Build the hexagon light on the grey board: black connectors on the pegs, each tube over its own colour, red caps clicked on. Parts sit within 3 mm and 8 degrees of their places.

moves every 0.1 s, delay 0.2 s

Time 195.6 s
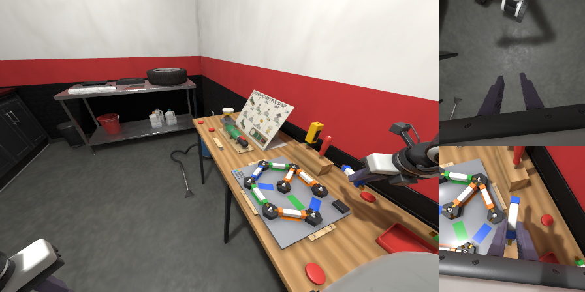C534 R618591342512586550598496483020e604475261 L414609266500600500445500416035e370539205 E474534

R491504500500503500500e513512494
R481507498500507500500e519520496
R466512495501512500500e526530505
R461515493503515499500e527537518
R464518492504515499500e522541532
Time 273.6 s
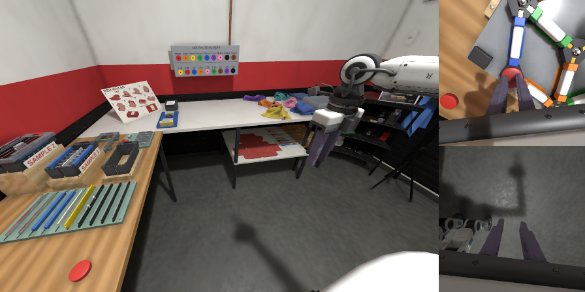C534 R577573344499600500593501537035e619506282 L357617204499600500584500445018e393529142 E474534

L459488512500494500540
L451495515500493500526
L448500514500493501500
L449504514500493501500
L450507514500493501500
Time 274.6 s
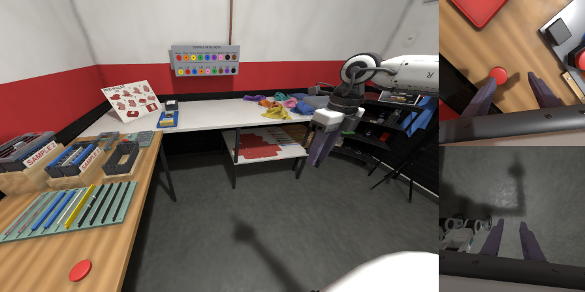C534 R577572344500600500593500537035e620505282 L315618216502600500594499465071e374537173 E474534

hold
hold
hold
L499509501
L499517502
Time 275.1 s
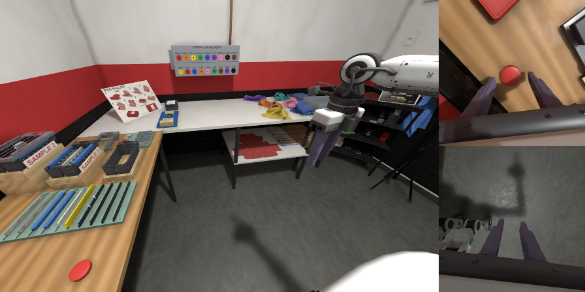C534 R577572344500600500593500537035e620505282 L309623217500600500595500469071e372540180 E474534

L499513502
hold
hold
L500500500500500500467
hold
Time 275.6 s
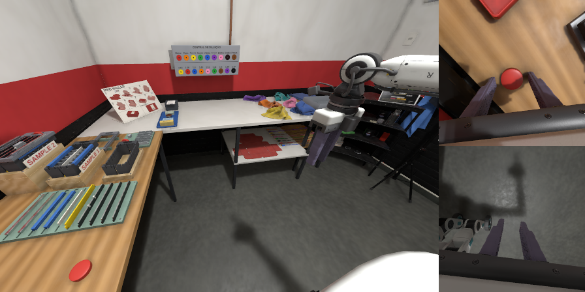C534 R577572344500600500593500537035e621505282 L309628218500600500595500469071e372541182 E474534

hold
hold
hold
hold
hold
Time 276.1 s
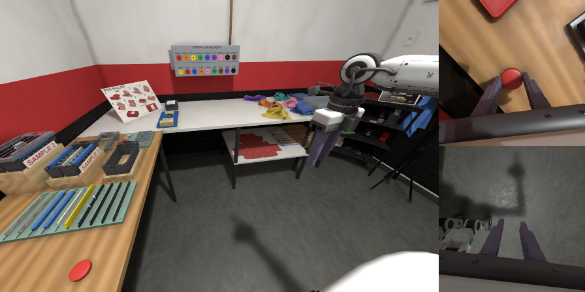C534 R577572344500600500593500537035e620505282 L308628218500600500595500469048e372541182 E474534

hold
L502484501
L505468505
L515465516
L525471527
L531478534
L533485536
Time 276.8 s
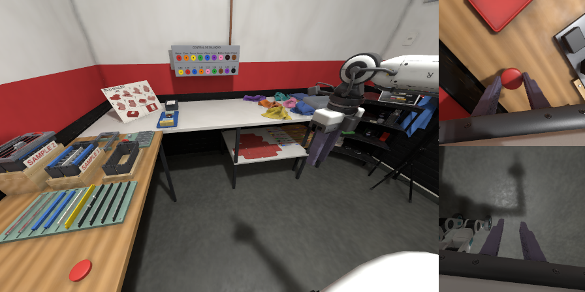C534 R577572344500600500593500537035e620505282 L313615223499600500595501469048e372538178 E474534

L534491537
L535496538e497498509
L535499538e496498512
L535500538e496499516
L535499538
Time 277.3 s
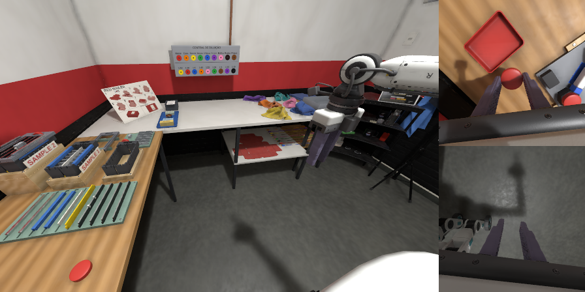C534 R577573344500600500593500537035e620506282 L332610243499600500595501469048e372537179 E474534

L535499538
L535500538
L535500538
L535499538
L534499538
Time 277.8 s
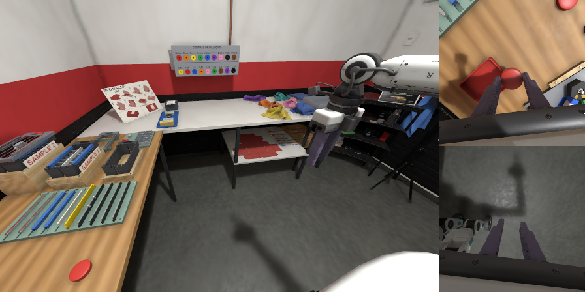C534 R577572344500600500593500537035e620505282 L351609265500600500595500469048e370537191 E474534

L534499538
L535499537
L535499537
L535499538e508500539
L534499539e510497538
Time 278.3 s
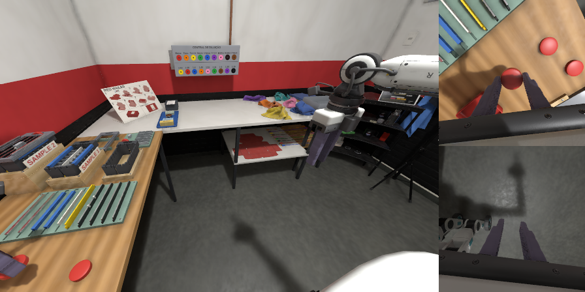C534 R577572344500600500593500537035e620505282 L371609286500600499595500469048e370539209 E474534

L534499538
L535499538
L535499538
L535500538
L534499538
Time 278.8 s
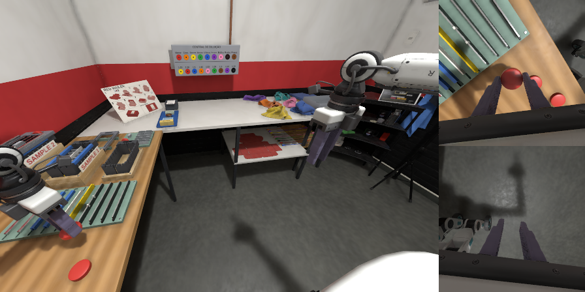C534 R577571344500600500593500537035e620505282 L390607307500600499595500469048e377538231 E474534

L534499537
L533499535
L526500528
L517500520
L508499510
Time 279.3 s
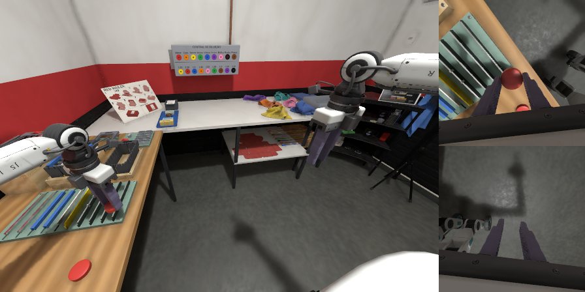C534 R577571344500600500593500537035e620505282 L409607328500600499595500469048e392538253 E474534

L503499503
L500500500
hold
hold
hold
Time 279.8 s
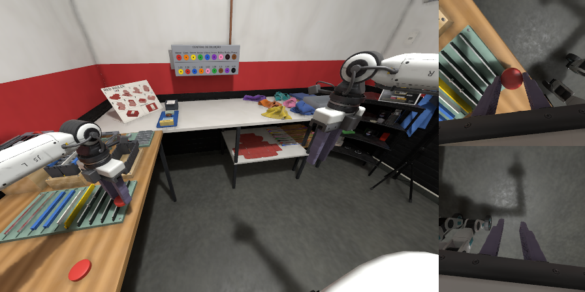C534 R577571344500600500593500537035e620505282 L412607332500600500595500469048e397538258 E474534

B497500504
B485500517
B469499535
R500498497 L499498497 B456498550
R499498498 L499498497501499500500 B448497559
B446497562
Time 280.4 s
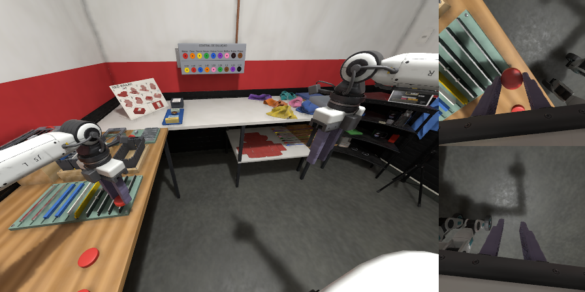C535 R577572343500600500593500537035e620505281 L412607331500600499595500469048e398538253 E474534

B449497558
B458498548
B471499533
R501501502 L501501502 B487500516
R501502502 B500500507
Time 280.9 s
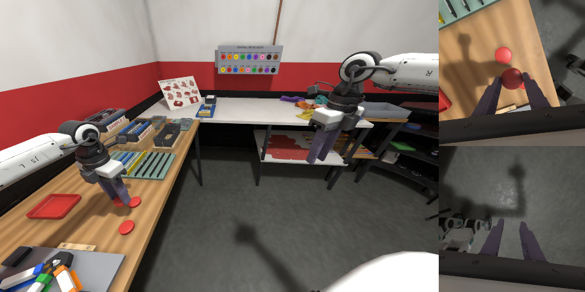C534 R576571344500600500593500537035e620505283 L411607332500600501595500470048e397539258 E474534

L501501502 B505500512
B505500525
R499499499 L498500499 B505500538
B506500548
R499500501 B508500557
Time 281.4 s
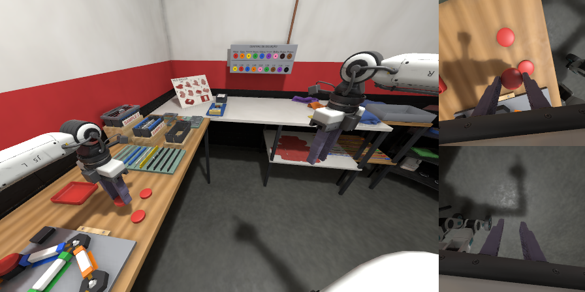C534 R577572344500600500593500537035e619505283 L412607331500600500595500469048e396538256 E474534

L500500500 B509501564
R499500500 B510501570
L499500499 B510501573
B511501575
B511501575
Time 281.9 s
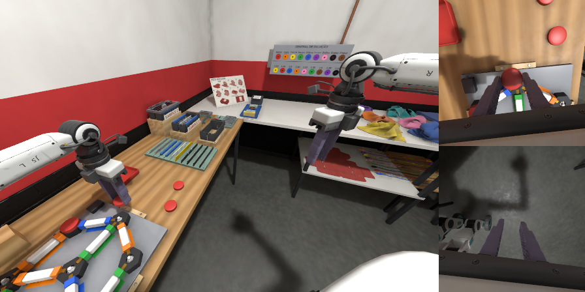C534 R577572344500600500593500537035e620505282 L412607331500600500595500470048e397538257 E474534

B511501573
B510500568
B509500563
B508500556
B507501547
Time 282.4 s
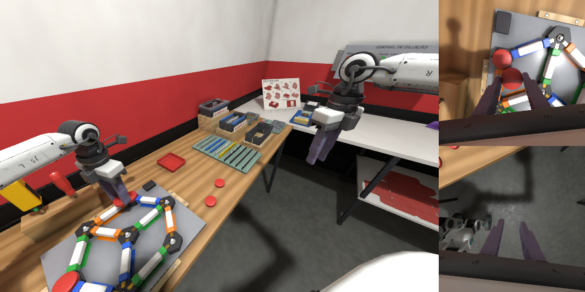C534 R577571344500600500593500537035e620505282 L411607331500600500595500470048e397538257 E474534

B505501536
L501499500 B503500525
R501500499 L502499501 B502500514
R502500499
hold
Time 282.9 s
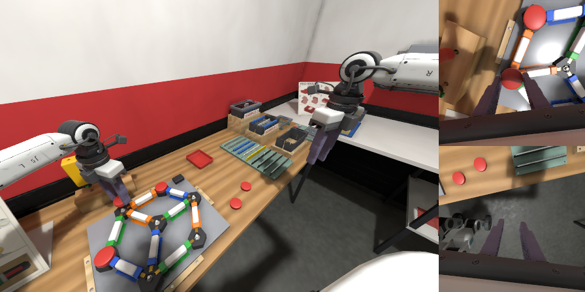C534 R577571344500600500593500537035e620505282 L412607331500600500595500470048e397538257 E474534

R501500500
hold
L500500500
hold
hold
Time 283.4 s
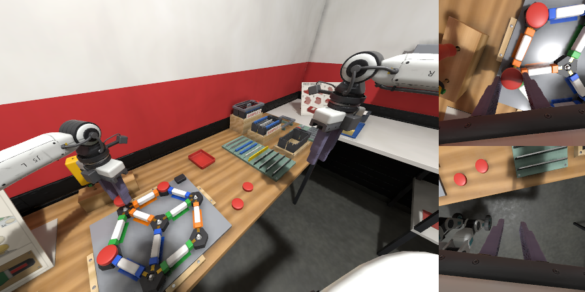C534 R577571343500600500593500537035e620505282 L412607331500600500595500469048e397538258 E474534

L499508498
L497515497
L497515497
L498510498
L499505499
L500502500
